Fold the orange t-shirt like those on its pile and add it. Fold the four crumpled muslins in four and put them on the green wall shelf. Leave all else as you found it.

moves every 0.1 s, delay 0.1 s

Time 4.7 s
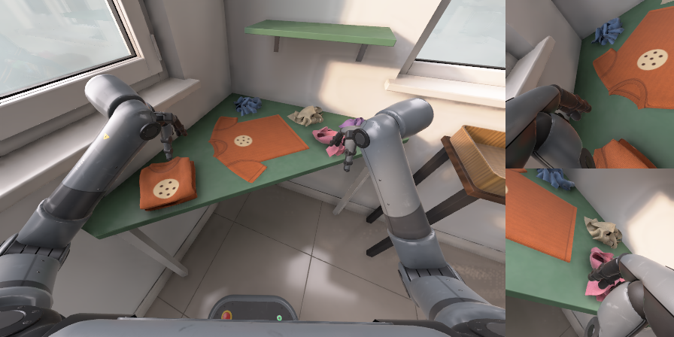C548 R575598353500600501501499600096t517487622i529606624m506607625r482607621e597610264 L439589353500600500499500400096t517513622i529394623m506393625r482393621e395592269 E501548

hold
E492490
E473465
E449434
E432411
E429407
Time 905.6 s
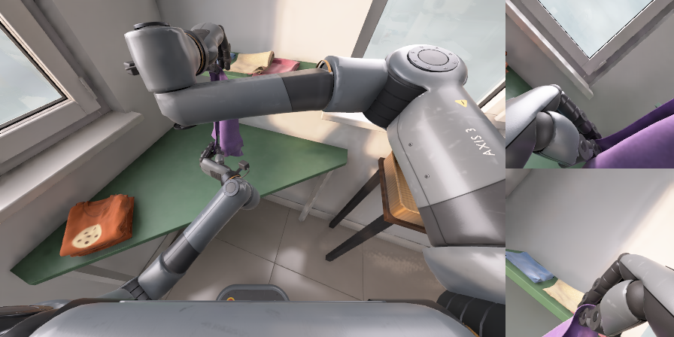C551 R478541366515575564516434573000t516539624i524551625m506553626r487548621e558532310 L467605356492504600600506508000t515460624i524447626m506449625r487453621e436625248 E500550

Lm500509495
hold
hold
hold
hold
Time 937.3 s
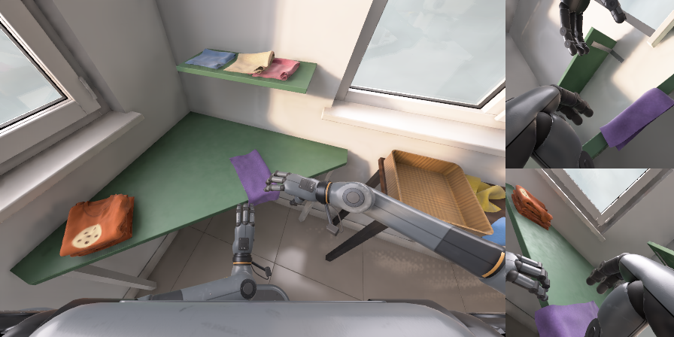C551 R527627323465588532418454535085t517496624i528597624m506597625r483597621e623588237 L496660316493548588494588452084t517504623i528403624m506403624r483403621e419621237 E500550

R506516506501501511500 L502500502
R506516506502501511500 L502500502
R506516506502502510500 L503500502
R506517505502503509500 L503500502
R505518505503503508500 L503500503
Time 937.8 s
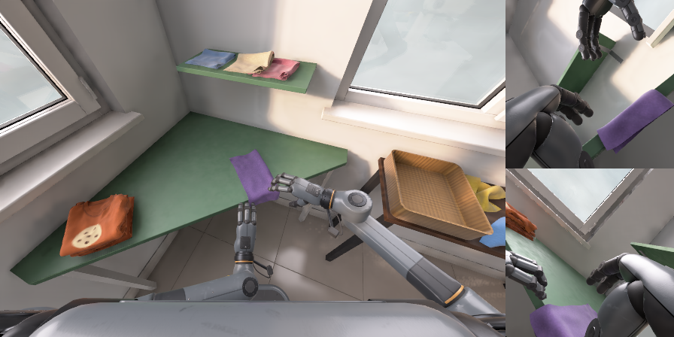C551 R530635326448578534430438536085t517496624i528597624m506597625r483597621e610605225 L498660317493548588494588452084t517504623i528403624m506403624r483403621e420622238 E500550

R504519505503504508500 L504500503
R504520504503505508500 L506500504
R504520504504507508500 L507500504
R504521504504508508500 L507500504
R503520504504507507500 L507499505
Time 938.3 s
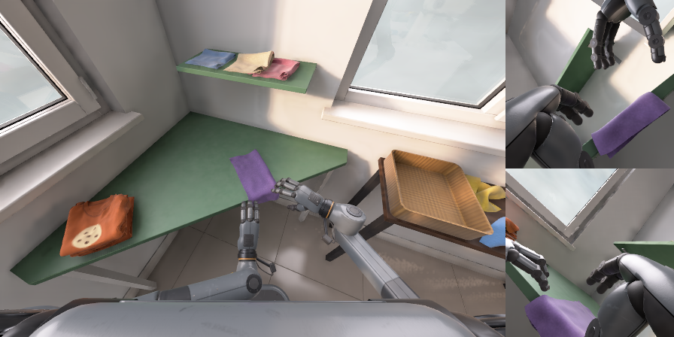C551 R532645329440566544445425537085t517496624i528597624m506597625r483597621e593616217 L501660319493548588494588452084t517504623i528403624m506403624r483403621e423623239 E500550

R502520504504507506500 L508499506
R502518505504507505500 L508500506
R500516505504506505500 L508500505
R497513505504505505500 L509500505
R495512505504505504500 L510500506
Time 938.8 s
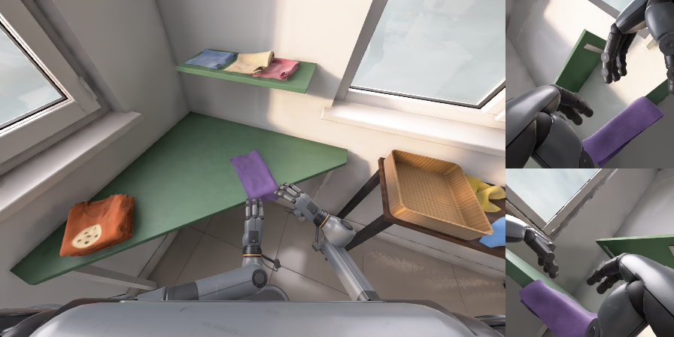C551 R532654331438555556459417537085t517496624i528597624m506597625r483597621e579622216 L505660322493547588494588452084t517504623i528403624m506403624r483403621e428624241 E500550

R493511505504505503500 L510500508e509501508
R491510505503504502500 L508499508e508501509
R491508507502503502500 L507499508
R492505508502502501500 L504500507
R493503510e500502510 L500500509
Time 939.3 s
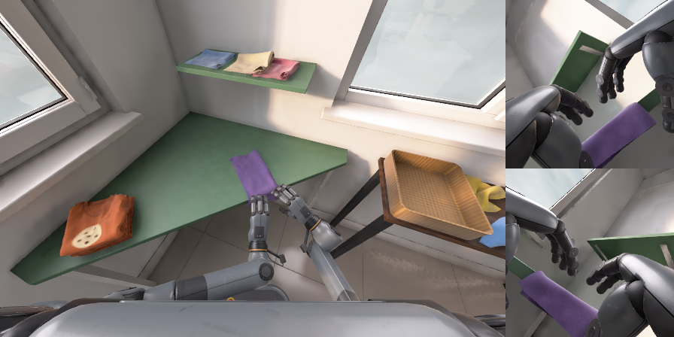C551 R528659335440548563466412534085t517496624i528597624m506597625r483597621e570625219 L509660326493548588494588452084t517504623i528403624m506403624r483403621e432625244 E500550

R494501512e505502512 L497500511
R495501514e507501514 L494500513
R494500515e507501515 L494500515
R495500515e503501515 L494500516
R494500514e499502514 L493500516
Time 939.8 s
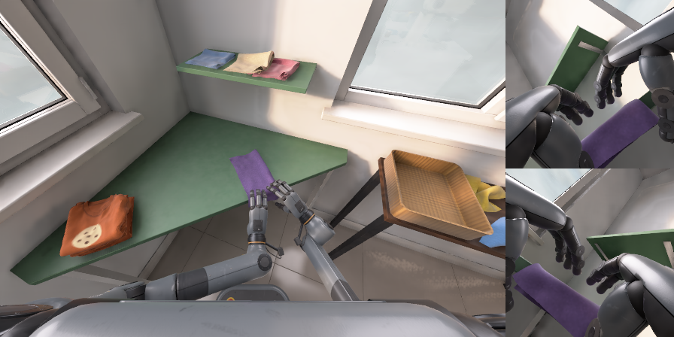C551 R524660342440548564466412534085t517496624i528597624m506597625r483597621e573625226 L507660333493548588494588452084t517504623i528403624m506403624r483403621e431624248 E500550

R495500513 L494500514
R495500512 L495500512
R495499512 L495500512
R495499511 L495500511
R496499511500500501500e503500511 L496499511
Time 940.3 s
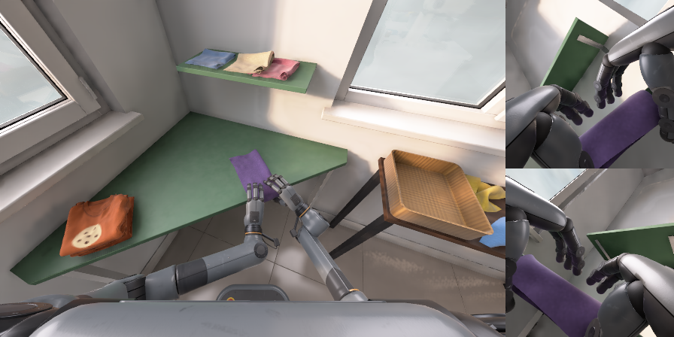C551 R522659349440548564466412534085t517496624i528597624m506597625r483597621e571626233 L504660341493548588494588452084t517504623i528403624m506403624r483403621e430623251 E500550

R496500509e505499511 L496499510
R498500506
L499500502
L500500500
hold
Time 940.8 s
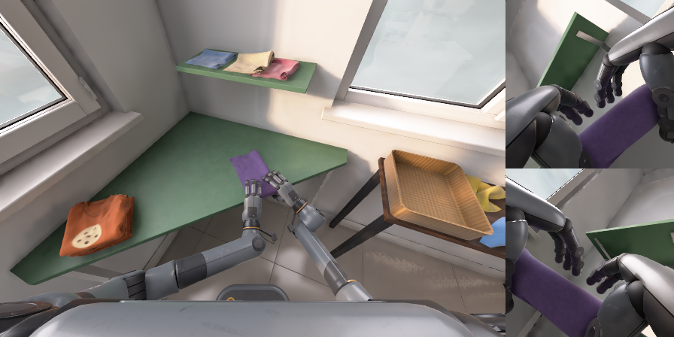C551 R520659352440547564467412534085t517496624i528597624m506597625r483597621e572626236 L503660344493548588494588452084t517504623i528403624m506403624r483403621e430623252 E500550

hold
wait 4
R499497500 L501497500
R499494500499500500500 L501494500499499500500
R499494500 L500493500
R500494499 L500494499
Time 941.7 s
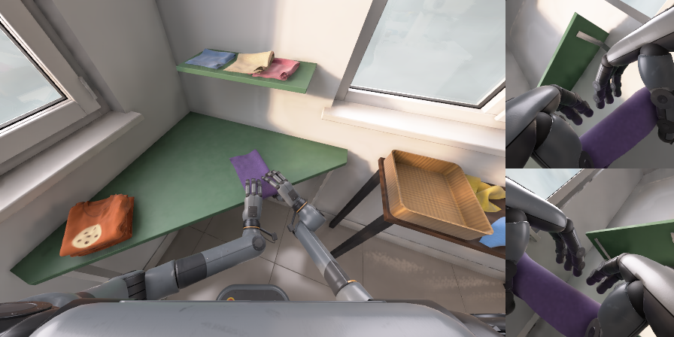C551 R520658352440548564467412534085t517496624i528597624m506597625r483597621e573626235 L503658344492548587495587451084t517504623i528403624m506403624r483403621e430623251 E500550

R501496497 L500496497
R502497495 L502497495
R502497493 L503498493
R503497492 L503497492
R503496493 L503496492
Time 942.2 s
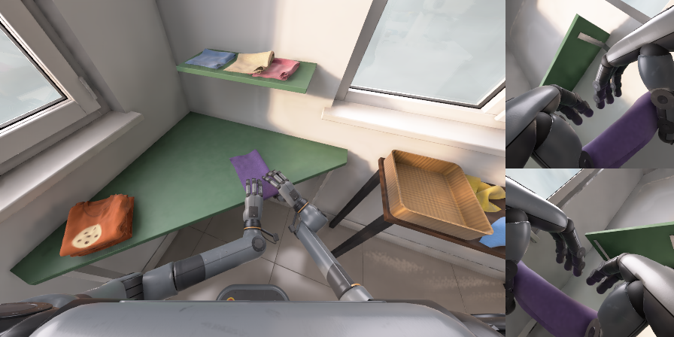C551 R521656350440548564467412535085t517496624i528597624m506597625r483597621e575625232 L504656341492548587495587451084t517504623i528403624m506403624r483403621e429623250 E500550

R503496493 L503496493
R503495493 L502495494e498499500
R502495494 L502494494e497499501
R502494495 L502494495
R502493495 L502494495
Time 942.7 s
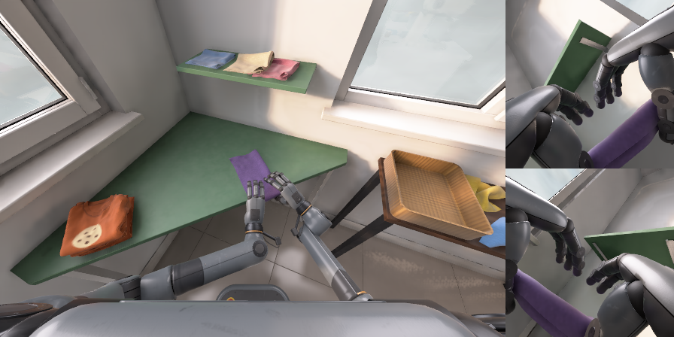C551 R522654346440548564466412534085t517496624i528597624m506597625r483597621e577625228 L505654338492548587495587451084t517504623i528403624m506403624r483403621e428623249 E500550

R502492496 L502493495
R501493496 L501493496
R501494497 L501493497
R501494497 L501493498
R501493498 L501494499
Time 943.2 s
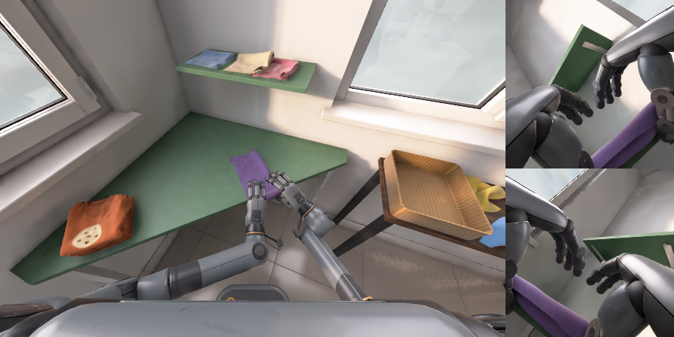C551 R523650344440548564466412534085t517496624i528597624m506597625r483597621e578624225 L506650336492548587495587451084t517504623i528403624m506403624r483403621e427623248 E500550

R500494499 L500494499
R500496500 L500496499
hold
hold
R501498497 L501497499
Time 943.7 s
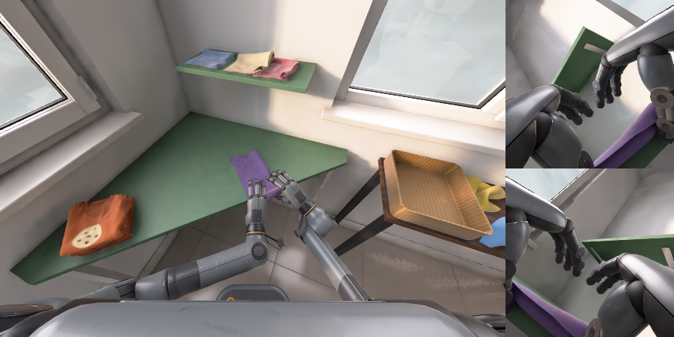C551 R523648344440548564467412534085t517496624i528597624m506597625r483597621e579624225 L506648335492548587495587451084t517504623i528403624m506403624r483403621e427623247 E500550

R502495494 L501495497501501499500
R502494494 L500494496
R502494496 L500494497
R501494497500499500500 L500494499
R501494497 L500494500
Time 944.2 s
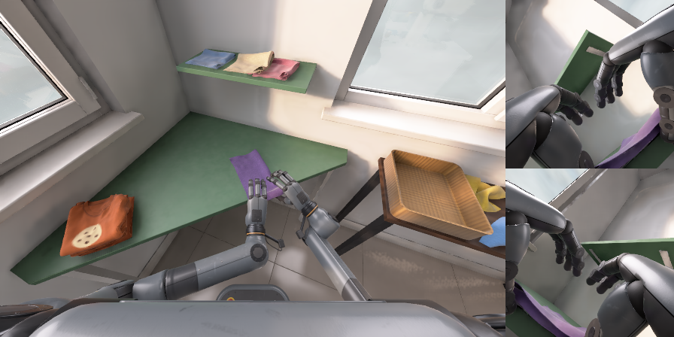C551 R525645342439548563466412534085t517496624i528597624m506597625r483597621e581623222 L507645334493548588495588452084t517504623i528403624m506403624r483403621e426623247 E500550

R500494498 L500494499
R500494499 L500494499
R500495501 L500495500
R499496503 L500496502
R498496504 L499497503
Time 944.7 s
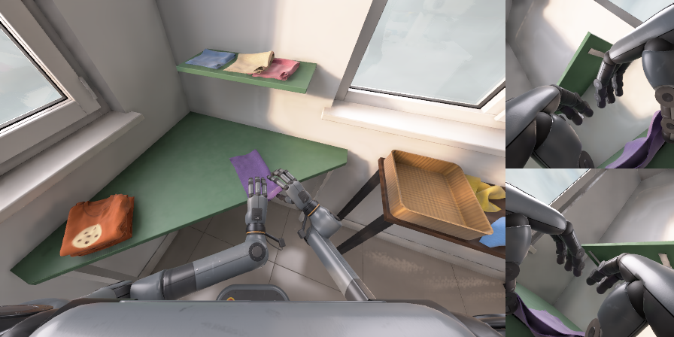C551 R524642342439548563466412534085t517496624i528597624m506597625r483597621e582622222 L507642334493548588495588452084t517504623i528403624m506403624r483403621e425622247 E500550

R498497505 L499498503
R498498505 L499498503
R498499504 L499499503
R498500504 L499499503
R499500504 L499499503
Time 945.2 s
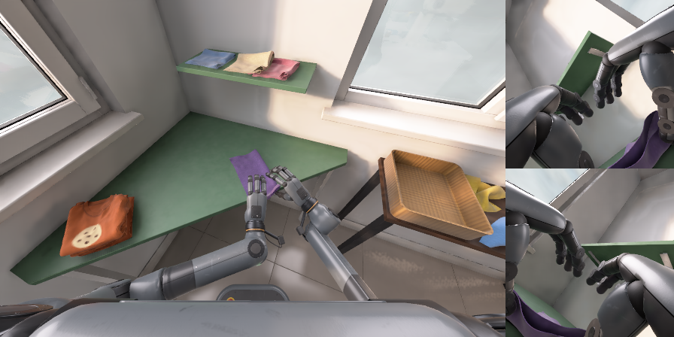C551 R523641344439548563466412534085t517496624i528597624m506597625r483597621e582623224 L506641336493548588495588452084t517504623i528403624m506403624r483403621e425622247 E500550

L499499502
R500500501 L499500501
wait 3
R500501499t500503500i500496501m500498500r500497500 L500501499t500496500i500504500m500503500r500502500
R501503498t500505500i499494501m500496500r500495500 L500503498t500494500i499507500m500505500r500505500
R502504498i499494500m500496500 L500504498t500494500m500505500
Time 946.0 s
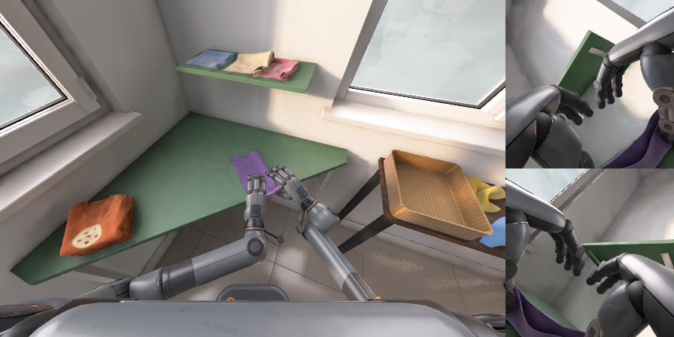C551 R523642344439548563466412534082t517498624i528596625m506596625r483596621e582623225 L506641336493548588495588452080t517502623i528405624m506404624r483404621e425622247 E500550

R502503498501501500500t500504500m500496500r500495500 L500504498t500494500i499507500m500505500r500505500
R501503498t500504500i500497500m500495500r500495500 L500504498500499501500t500494500i499507500m500505500r500505500
R501504499t500504500i500495500m500495500r500495500 L500504497t500494500i499506500m500505500r500505500
R501503499t500504500m500495500r500495500 L501503497500500500500t500495500i499506500m500505500r500505500
R501503499t500504500i500496500m500495500r500495500 L500503498t500495500i499506500m500505500r500505500
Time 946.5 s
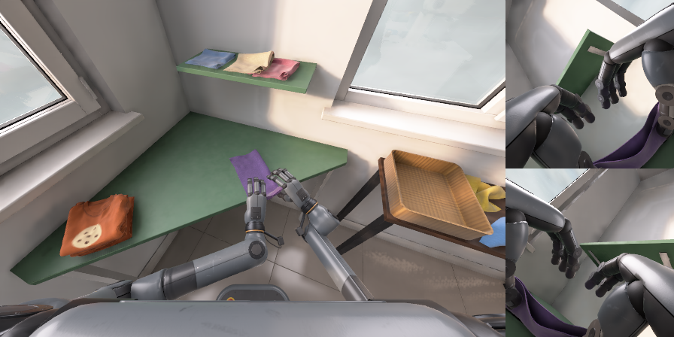C551 R524644344440547564466412534068t517504624i527588625m506589625r484588621e581623224 L506644335492548588495588452062t517492623i527416624m506412624r484412621e426623247 E500550

R501503498t500504500i500496500m500495500r500495500 L500504498t500495500i499505500m500505500r500505500
R501503498t500504500i500495500m500495500r500495500 L500504498t500496500i500505500m500505500r500505500
R501503499t500504500m500495500r500495500 L500503498t500496500i500505500m500505500r500505500
R501504499t500504500i500495500m500495500r500495500 L499503498t500496500i500504500m500505500r500505500
R501503499t500504500i500495500m500495500r500495500 L499503499t500496500i500504500m500505500r500505500
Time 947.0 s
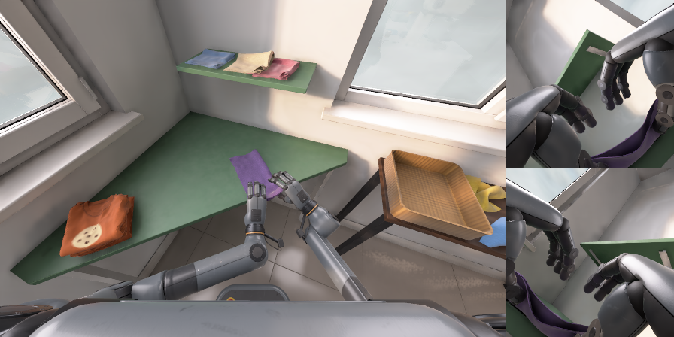C551 R525645343440548564466412534055t517510624i527581625m506581625r484580621e580623223 L506645334493548588495588452048t517486623i526424624m506420624r484419621e426623246 E500550

R501503499t500504500i500495500m500494500r500495500 L500503499t499496500i500504500m500505500r500505500
R501503499t500504500i500495500m500494500r500495500 L500503498t499496500i500504500m500505500r500505500
R501503498t500504500i500495500m500494500r500495500 L500503498t500496500i500504500m500505500r500505500e499499503
R501503498t500504500i499495500m500494500r500495500 L500503498t500496500i500504500m500505500r500505500
R501504499t500505500i499495500m500494500r500495500 L500503499t500496500i500504500m500505500r500505500
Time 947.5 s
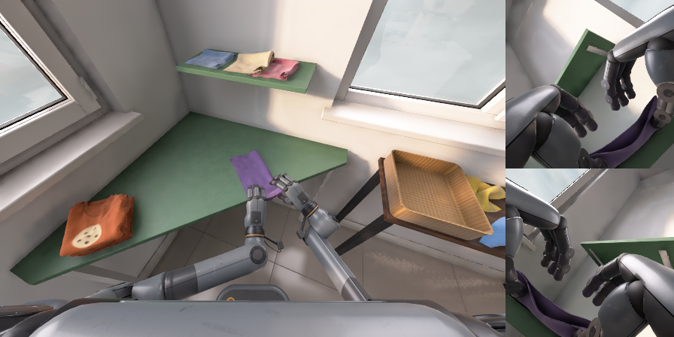C551 R525647342440547564467412534041t517515624i526574625m506572625r485573621e580623223 L506647333492547588495588452035t517480623i526430624m506428624r485427621e426623247 E500550

R501504499t500505500i499494500m500494500r500495500 L500504498t500496500i500504500m500505500r500505500
R501503499t500505500i499494500m500494500r500495500 L500503498t500496500i500504500m500505500r500505500
R501503499t500505500i499494500m500494500r500495500 L500503498t500496500i500504500m500505500r500505500
R501503499t500505500i499494500m500494500r500495500 L499503499t500496500i500504500m500505500r500505500
R501503499t500505500i499494500m500494500r500495500 L499503499t500496500i500504500m500505500r500505500
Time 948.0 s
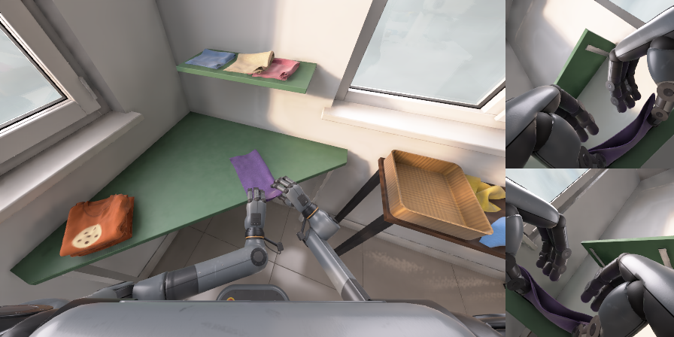C551 R526649342440547564467412534025t517522624i525565625m506563625r486565621e580623223 L506649332492548588495588452022t517475624i525436624m506435625r486435621e426623246 E500550

R501503499t500506500i499494500m500494500r500495500 L500503499t500495500i500504500m500505500r500505500
R501503498t500506500i499494500m500494500r500495500 L500503498t500495500i500504500m500505500r500505500
R501503498t500506500i499494500m500494500r500495500 L500502498t500495500i500504500m500505500r500505500
R501503499t500506500i499493500m500494500r500495500 L500503498t500495500i500504500m500505500r500505500
R501502499t500506499i499493499m500494499r500495500 L500503499t500495500i500505500m500505500r500506500
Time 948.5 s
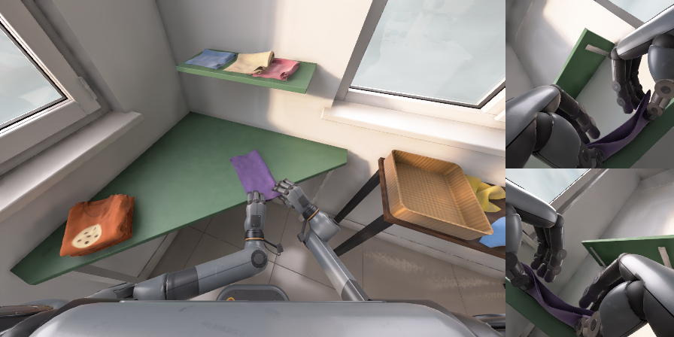C551 R526651341440547564467412534008t517531624i524556625m506554625r487557621e580623222 L506650331492548588495588452009t517468624i524442625m506443625r486442621e426623245 E500550

R501502499t500506499i499493498m500494499r500495500 L499502499t500495500i500505500m500505500r501506500
Rt500505500r500495500 L499501499t500495500i500505500m500505500r501506500
Rr500494500 L500501499t500495500i500505500m500505500r501506500
R500500500t500506498 Lt500494500i499506499m500505500
Rt502517494i499490497m500494497 Lt500495499i500505499m500502499
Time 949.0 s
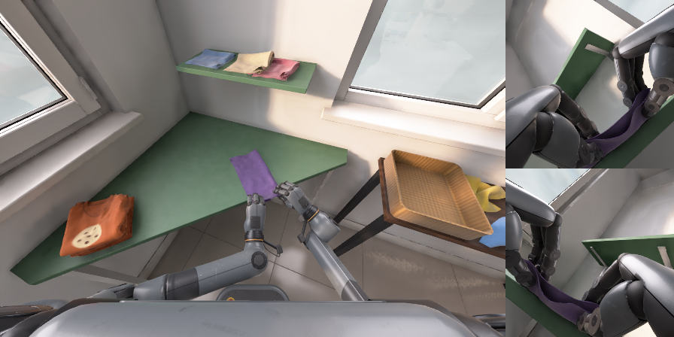C551 R527651341440547564467412534000t517534624i524551625m506549625r487549621e580623222 L505651331492548588495588452000t517464625i524447626m506449626r487451622e426623245 E500550

Rt503527489i499484494m500491495 Lt501484495i499509497m500506497
Rt504530487i499482492m500490494 Lt503473490i499515494m500510495
Lt504466484i498520491m500513493
hold
Lt504466485
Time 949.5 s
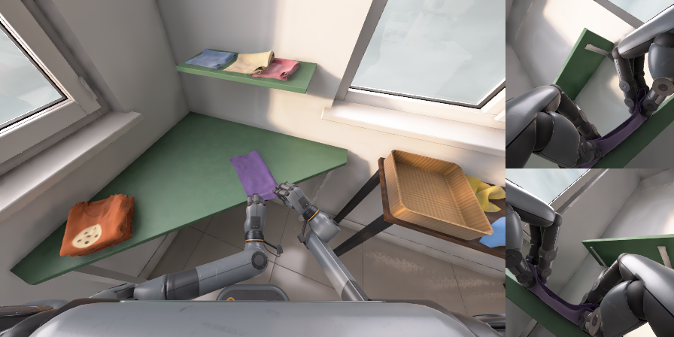C551 R527651341440547564467412534000t516536623i524549625m506549625r487548621e580623222 L505651331492548588495588452000t516464625i524449625m506449626r487453621e426623245 E500550

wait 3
R500498500 L500498500
R500493500e498493499 L500492500e499493501
R500485500e498485500 L500485500m500512494e500484501
R500479500e500479500 L500479500e500479500
R500474500e502478499 L500475500e499478499
